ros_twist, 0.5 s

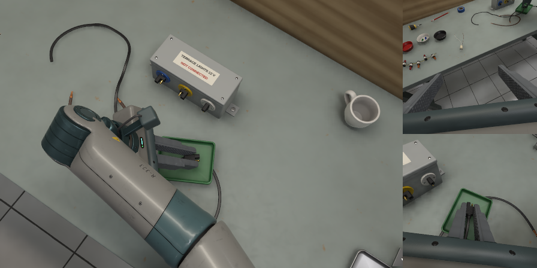R 437 -652 847, -3 -65 -76, -100 5 0, 16. L 562 66 1031, 34 -68 -65, -90 -45 -1, 128. Camera 246 -586 1564, 31 -13 -94, -21 -98 7

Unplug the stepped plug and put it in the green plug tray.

right_twist: {linear: {x: 0.000, y: -0.001, z: 0.005}, angular: {x: 0.00, y: 0.00, z: 0.00}}
right_gripper: {position: 0.036}
left_twist: {linear: {x: 0.000, y: 0.000, z: 0.000}, angular: {x: 0.00, y: 0.00, z: 0.00}}
left_gripper: {position: 0.128}
